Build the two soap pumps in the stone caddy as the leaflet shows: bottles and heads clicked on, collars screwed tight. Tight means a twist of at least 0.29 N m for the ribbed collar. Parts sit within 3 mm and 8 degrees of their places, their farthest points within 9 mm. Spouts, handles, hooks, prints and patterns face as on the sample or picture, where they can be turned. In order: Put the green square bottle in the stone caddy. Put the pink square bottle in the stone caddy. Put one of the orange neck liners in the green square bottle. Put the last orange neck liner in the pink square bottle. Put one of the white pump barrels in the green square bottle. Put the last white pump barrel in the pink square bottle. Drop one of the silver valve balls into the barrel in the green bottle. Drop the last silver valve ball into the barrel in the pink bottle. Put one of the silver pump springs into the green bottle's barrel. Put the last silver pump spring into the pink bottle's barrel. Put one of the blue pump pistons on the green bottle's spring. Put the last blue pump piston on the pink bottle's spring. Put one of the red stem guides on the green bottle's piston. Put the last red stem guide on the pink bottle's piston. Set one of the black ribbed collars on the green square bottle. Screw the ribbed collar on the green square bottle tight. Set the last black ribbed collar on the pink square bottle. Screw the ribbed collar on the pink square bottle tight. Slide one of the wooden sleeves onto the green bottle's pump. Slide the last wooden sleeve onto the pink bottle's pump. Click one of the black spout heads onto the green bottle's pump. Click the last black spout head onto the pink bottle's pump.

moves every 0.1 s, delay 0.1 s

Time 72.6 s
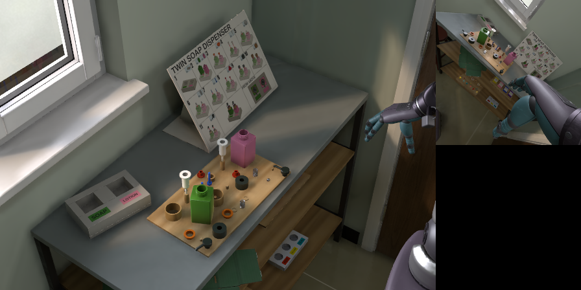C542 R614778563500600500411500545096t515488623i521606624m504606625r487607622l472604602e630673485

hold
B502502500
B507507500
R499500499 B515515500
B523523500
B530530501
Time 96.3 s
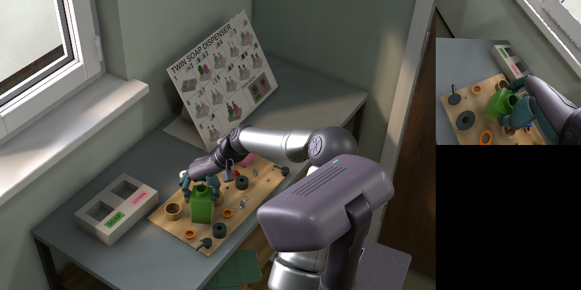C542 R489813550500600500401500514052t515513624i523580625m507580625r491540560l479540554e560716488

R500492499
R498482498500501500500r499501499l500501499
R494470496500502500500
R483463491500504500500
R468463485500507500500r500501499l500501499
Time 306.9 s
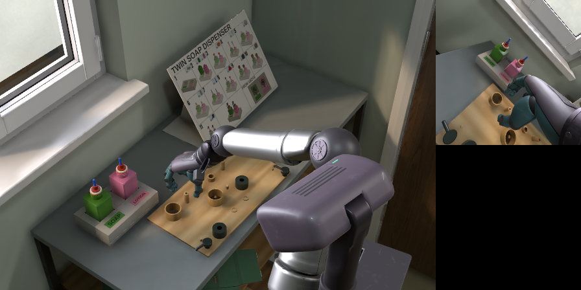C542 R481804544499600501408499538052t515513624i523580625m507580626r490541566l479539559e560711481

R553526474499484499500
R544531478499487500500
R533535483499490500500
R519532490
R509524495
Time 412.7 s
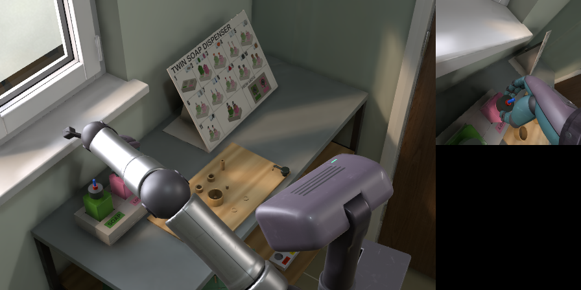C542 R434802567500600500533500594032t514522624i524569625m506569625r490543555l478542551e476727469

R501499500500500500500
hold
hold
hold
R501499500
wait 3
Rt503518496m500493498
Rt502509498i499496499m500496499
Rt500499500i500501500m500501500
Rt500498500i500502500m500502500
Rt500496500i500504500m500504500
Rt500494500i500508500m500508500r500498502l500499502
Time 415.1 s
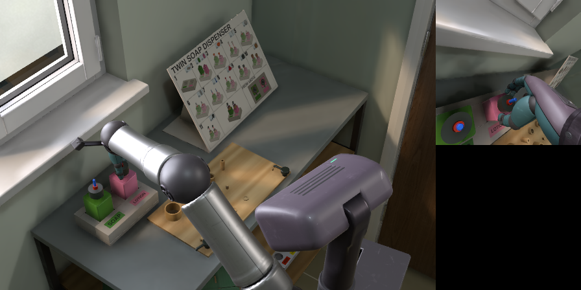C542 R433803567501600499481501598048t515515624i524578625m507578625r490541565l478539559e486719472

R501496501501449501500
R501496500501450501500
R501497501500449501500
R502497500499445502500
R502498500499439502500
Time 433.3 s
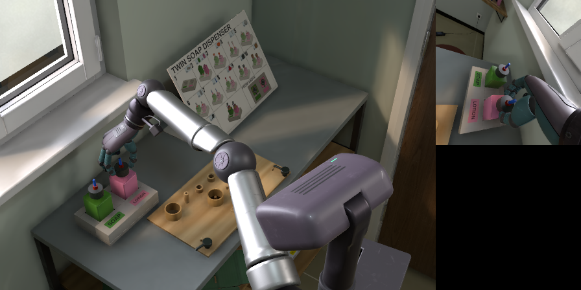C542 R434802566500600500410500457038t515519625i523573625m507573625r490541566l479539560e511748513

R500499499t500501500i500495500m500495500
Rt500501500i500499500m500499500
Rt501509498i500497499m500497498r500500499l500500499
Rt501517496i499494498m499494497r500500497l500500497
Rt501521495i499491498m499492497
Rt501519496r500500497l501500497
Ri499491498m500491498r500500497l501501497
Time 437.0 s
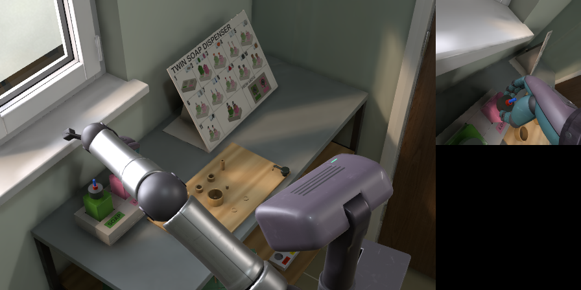C542 R433803567500600500533500595032t515523624i524569625m506570625r490542556l478542551e475728468

Rt503518496i498490498m500491497r500501500
hold
R501500500500500500500
hold
hold
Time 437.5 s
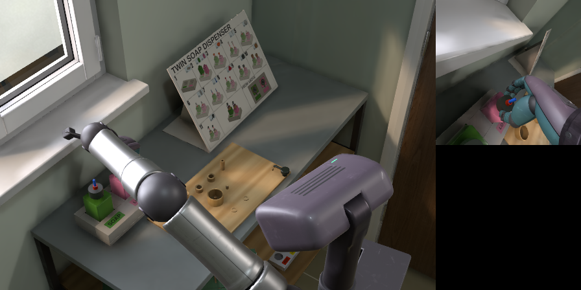C542 R433803567499600500534500594032t515522624i523569625m506569625r490543556l478542551e475729468

hold
R501499500
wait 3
Ri499491498m500492498
Rt501509498i500496499m500496499
Rt500499500i500501500m500501500
Rt500498500i500502500m500502500
Rt500496500i499504500m500504500
Rt500493500i500509500m500509500r500499502l500499502
Rm500507500r500497504l500499503
Rt500497500i501505500r500498506l501497504
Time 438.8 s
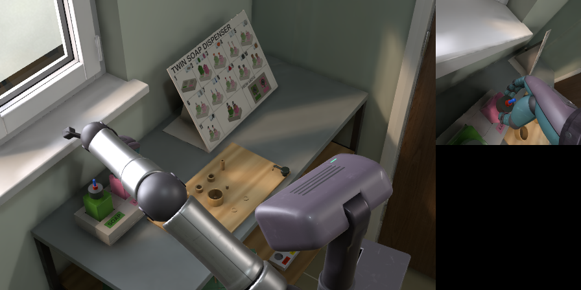C542 R434803567500600500534500594045t515516624i523576626m507576625r490542557l478541552e475729468

Ri500501500r500499504l501499505
R501501499500494500500t500501500
R500503497500485500500r500500502l500500503
R500502497499470500500r500500502
R500499498499455500500r500500502l500500502
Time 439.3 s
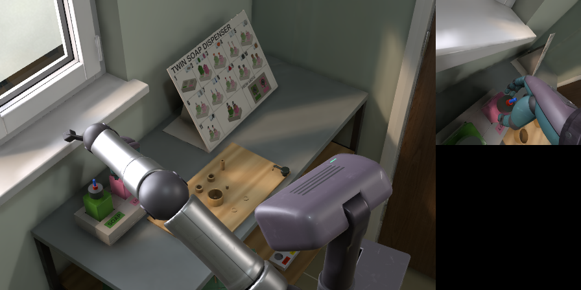C542 R433803567500600500524500597049t515515624i523579625m507578625r490540563l479539558e476727468

R501497500500447500500r500500502
R501496501500445500500r500500502
R501496501501446501500
R501496501501449501500
R501496500501450502500
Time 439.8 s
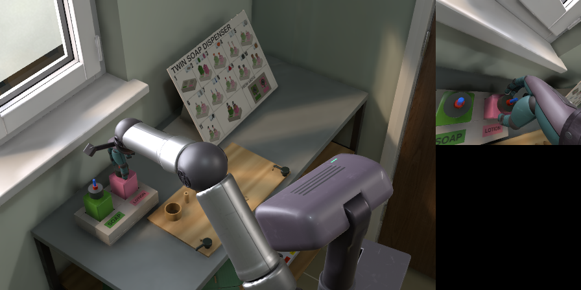C542 R433803567502600499451502587049t515515624i523579625m507578625r490540566l478539559e495717477

R501497500500449501500
R502498500499445501500
R503498500499439502500
R503498500499436502500
R502498499499435502500
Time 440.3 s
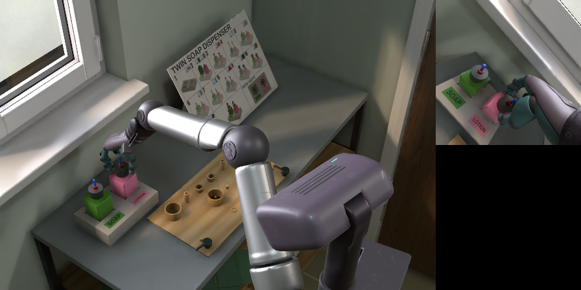C542 R433803566502600500403502526049t515515624i523579625m507578625r490540566l478539559e517724499

R501499498499443502500
R501499498499456501500
R501499498499473501500
R501499498499486500500
hold
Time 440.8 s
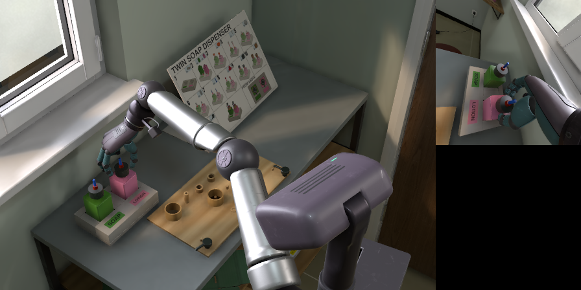C542 R433803566500600500409500459049t515515624i523579625m507578625r490540566l478539559e513746512

hold
R501500499500500500500
hold
hold
Rt500505500i500495500m500495500
hold
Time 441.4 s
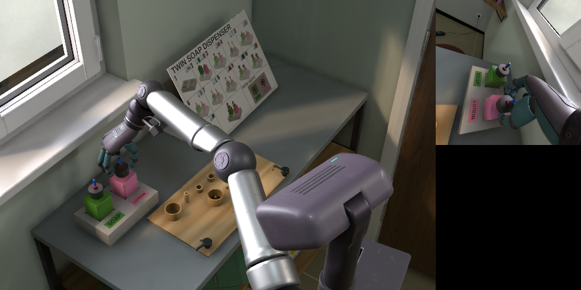C542 R433803567500600500410500457049t515515624i523579625m507578625r490540566l478539559e511748513

Rt500505500i500495500m500495500
Rt500504500i500495500m500495500
Rt500504500i500495500m500495500
Rt500501500i500495500m500495500
Rt500499500i500497500m500499500
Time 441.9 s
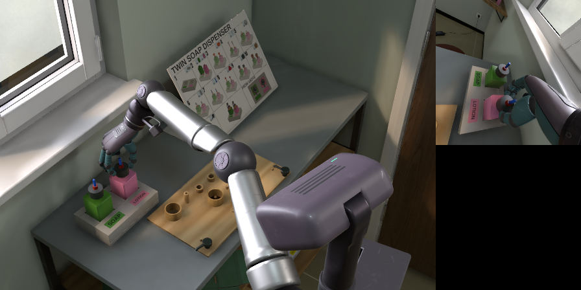C542 R433803567500600500410500457036t515520624i523571626m506571625r490540566l478539559e511748513

Rt500507499i500497499m500497499
R501499499t501515497i499494498m500494498r500500497l501500498
Rt502521495i499492498m499492497
R502499500r500500497l501500497
Ri499490498m499491497r500500497
Rl501500498
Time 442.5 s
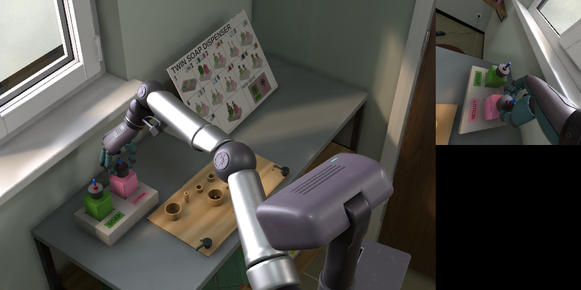C542 R434803567500600500410500457032t515522624i524570625m506570625r490540563l479540557e511748513

Rm500490497r500500497l500500498
Rt501518496r500500497l500500498
hold
Rr500501497l500501498
R501499499500503500500
R501500499500507500500
R502501499500515500500r500501499l500501498
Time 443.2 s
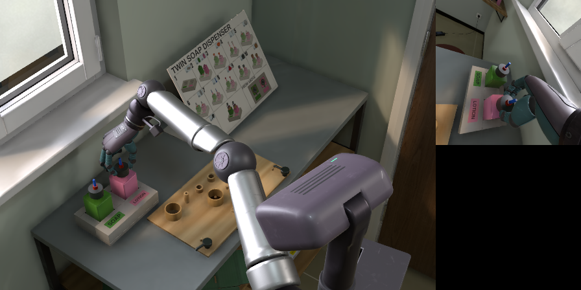C542 R434803567500600500409500458032t515522624i524569625m506569625r490541557l479540553e512748513

R502502499500522500500
R502503500500529500500
R502504500500533500500t502518496r499501499
R502504500501535500500
R502503500501535500500
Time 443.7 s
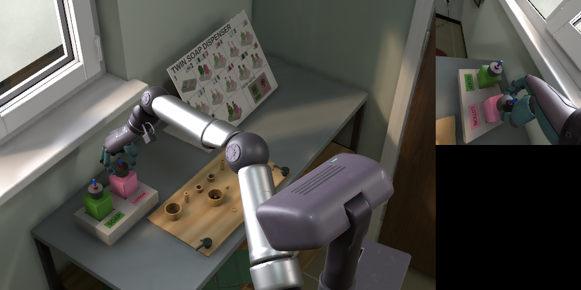C542 R434803567500600500401500488032t515523624i524569625m506570625r490542556l478541551e519737509

R502503500500536500500
R502503500500536499500
R502503500500536499500
R501503500500535499500
R502503500500535500500
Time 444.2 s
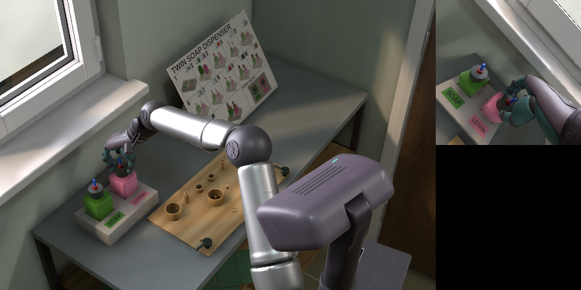C542 R433803567500600500408500539032t515522624i524569625m506569625r490542556l478541551e517723498

R502503499500534500500
R502503499500533500500
R502503499500532499500
R502503499500532499500
R502503499500532499500
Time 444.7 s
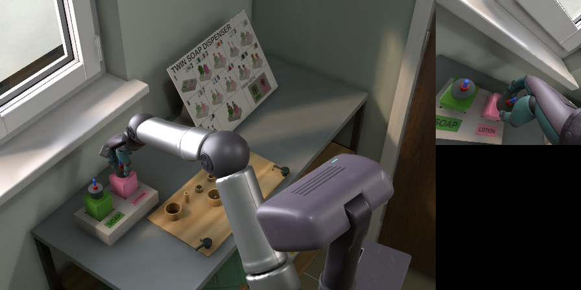C542 R433803567499600500437500578032t515522624i524569625m506569625r490542556l478541551e504716484

R502503499500533499500
R502503499500535499500
R502503499500532499500t505519496r500501500
R501499500500496500500
Rt509519496
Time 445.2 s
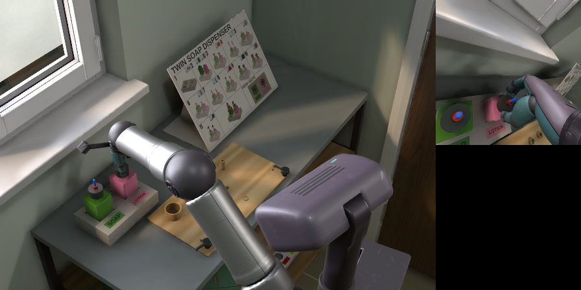C542 R433803567499600500479500598032t511522624i524568625m506570625r490542556l478541551e488718472

hold
hold
R501500499500500500500
Rt505522494i498489497
R501501499500507500500t506528491i497486496m500487495
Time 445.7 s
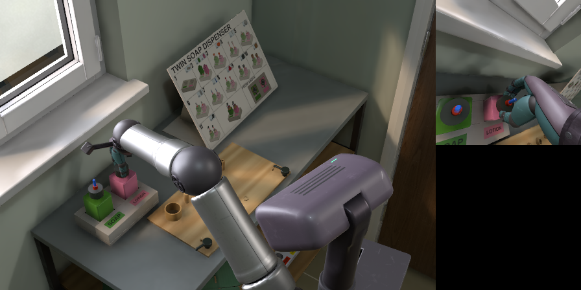C542 R433803567499600500467500594032t515522624i524568625m506569625r490543556l478541551e492717475

R501502499500514500500t506529491
R500503499500520500500
R500504499500521500500
R501504499500516500500
Rt512529491m499485495
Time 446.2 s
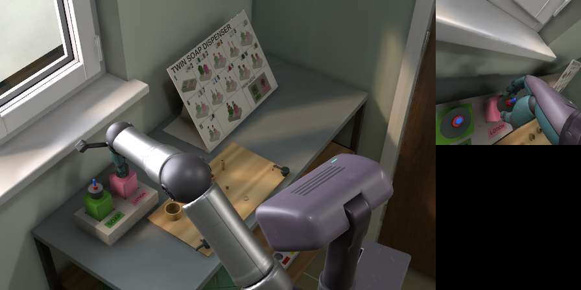C542 R433803567499600500484500599031t511522624i524568625m507570625r490543556l478541551e486719471

R502503500
hold
hold
R502504500499507499500t514529491
R502505500499511499500
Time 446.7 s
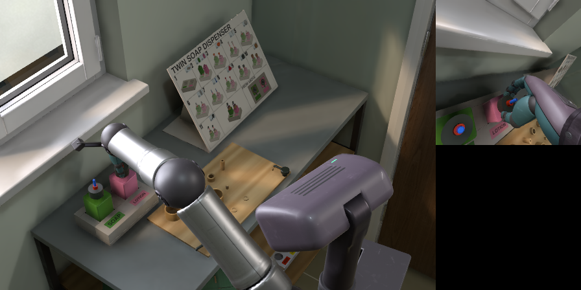C542 R433803567499600500491500600031t511522624i524568625m508570625r490543556l478541551e484720469

R502505499500511499500
R502504499500507500500
hold
Rt514529490
hold
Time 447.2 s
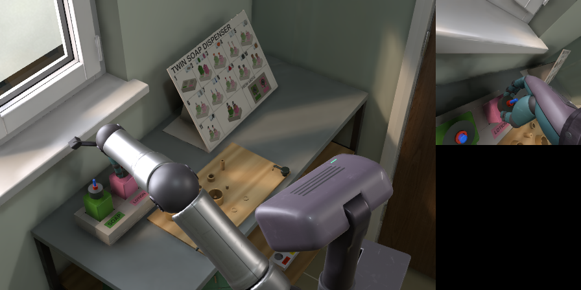C542 R433803567499600501500499600031t512522624i524567625m508570625r490543556l478541551e481722468

hold
R502504499499494500500
R502504499499489500500
R502504499499489500500
hold
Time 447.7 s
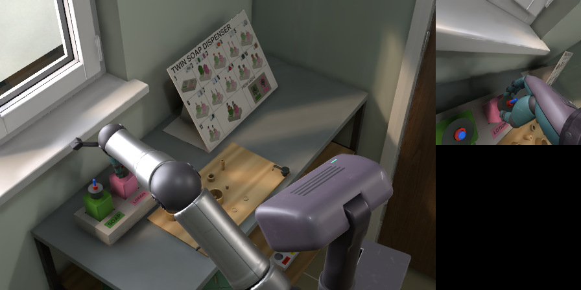C542 R433803567499600501494499600031t515522624i524567625m507570625r490543556l478541551e483721469

hold
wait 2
R501502499t505515497i499493498m499492498
R502501499t499500500i500499500m500499500
Rt500498500i500502500m500502500
R502500499t501496500i500504500m500504500
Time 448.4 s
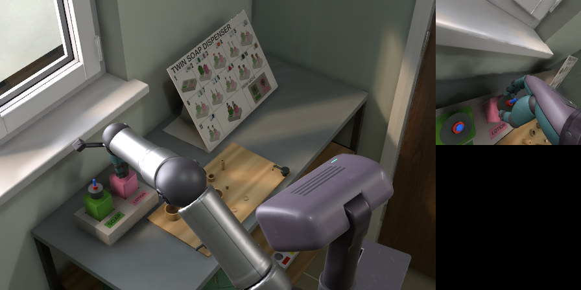C542 R433803567499600500488500599032t516521624i524568625m507570625r490543556l478541551e484720470

R501496499t501491500i499511500m500510500r500499502l500499501
R500488499t500487500i499517500m500515500r500500504l501497503
R500475499t499491500i500513500m500511500r500499503l501498505
R502465499t499496500i500506500m499505500r500498506
R512464495500499500500t499500500
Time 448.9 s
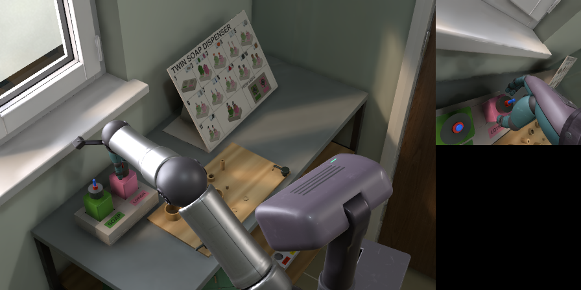C542 R433800567499600500489500599060t516509624i523584626m507584625r490542559l479539554e485719469

R523472490500498500500i500499500r500500503l500501503
R536493484500495499500r500500502
R545516480500493499500r500500502l500500502
R550532478500492499500l500500502
R552538477500492500500r500500502
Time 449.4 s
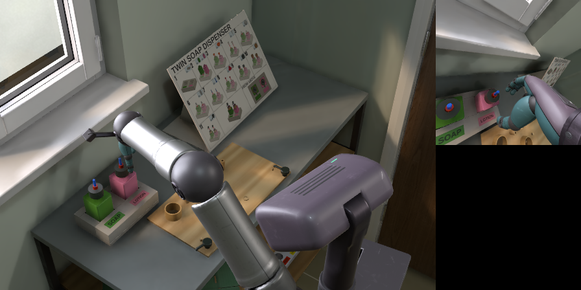C542 R443793562500600500484500599061t515509624i523585625m506585625r490541565l478540558e494711464

R552539477500491500500r500500501l501500501
R550540477500491500500
R542543481500492500500
R532544485500494500500
R519538491500496500500
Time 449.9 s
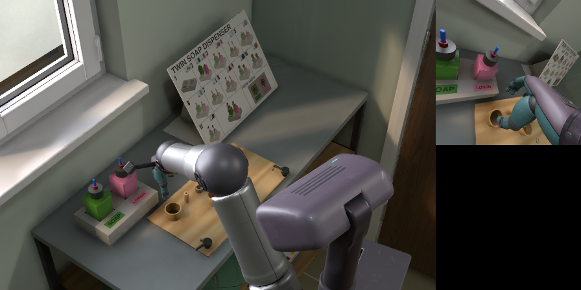C542 R464810553500600500472500596060t515509624i523585625m506585625r490540566l479539560e505705464

R510528495
R504515498
hold
hold
hold
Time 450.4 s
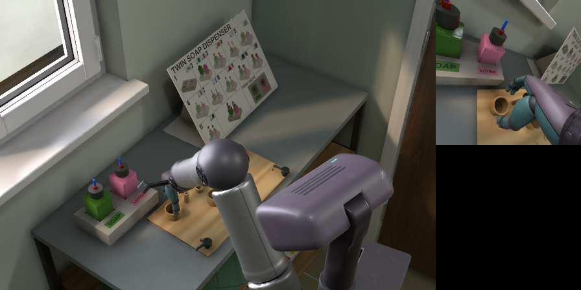C542 R469821551500600500469500595060t515509624i523585625m506585625r490540566l479539560e505707468

hold
hold
hold
R500500500
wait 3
R501506500
R501513500500499500500
R501517500
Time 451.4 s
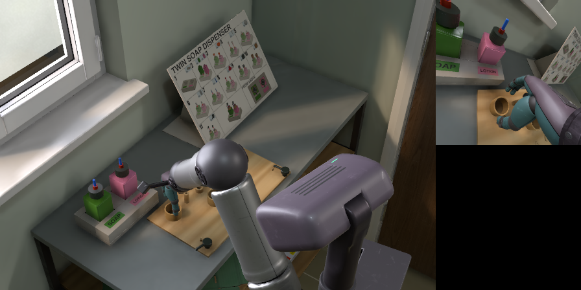C542 R469822551500600500469500595060t515509624i523585625m506585625r490540566l479539560e504707469

R500516499
R500512499
R501509499
hold
hold
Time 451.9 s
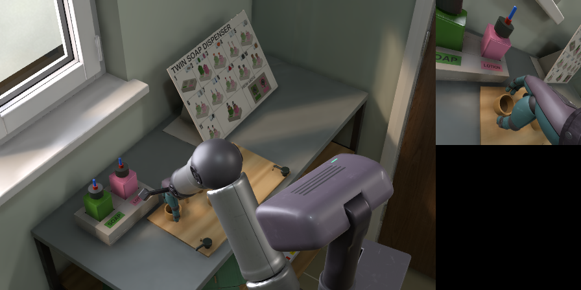C542 R469828551500600500468500595060t515509624i523585625m506585625r490540566l479539560e502710472

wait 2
Rt500505500i500495500m500495500
hold
Rt500505500i500495500m500495500
Rt500504500i500495500m500495500
Rt499504500i500495500m500495500
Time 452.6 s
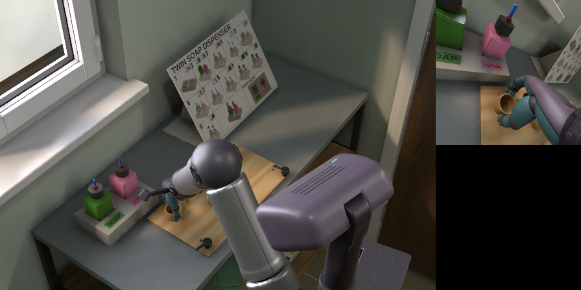C542 R469829551500600500468500595051t516513624i523580625m506580625r490540566l479539560e502710472

Rt499504500i500495500m500495500
Rt500504500i500495500m500495500
Rt500499500i500499500m500495500
Rt501507499i500497499m500497499
Rt502522496i499491498m500492497r500500497l500500498
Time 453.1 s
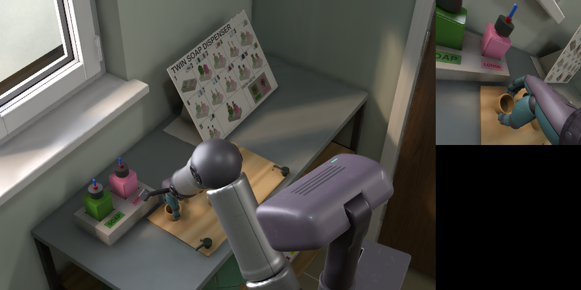C542 R469829551500600500468500595043t515516625i524574626m506574626r490540566l479539560e502710472

Rt503535490i499485496m500487494
Rt503536489i498483496m500484494r500500497l501500497
Ri498481495m499483494r500500497
Rr500500497l501500498
Rt503535489r500500497l500500498
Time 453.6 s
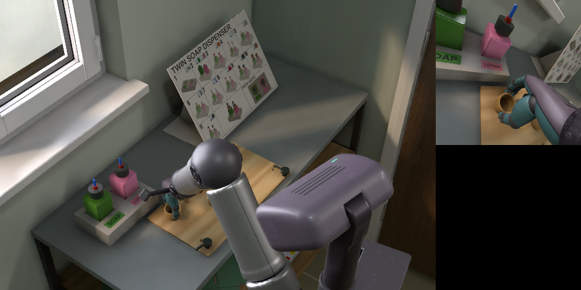C542 R469829551500600500468500595040t515519624i524574625m506573625r490540563l479540557e502710472

Rr500500497l500500498
hold
Rt502535489r500501497l500501498
hold
R500494500
R500486499r500501498l500501498
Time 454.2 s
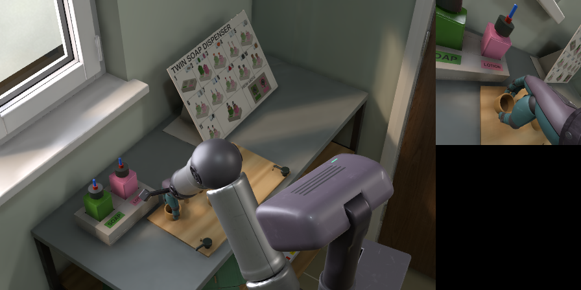C542 R469829551500600500468500595039t515519624i523574625m505573625r490541558l479540553e502710472

R496472499500498500500
R491460499500496500500
R480450498500492500500r499502499
R468446497500488500500
R457448495500484500500
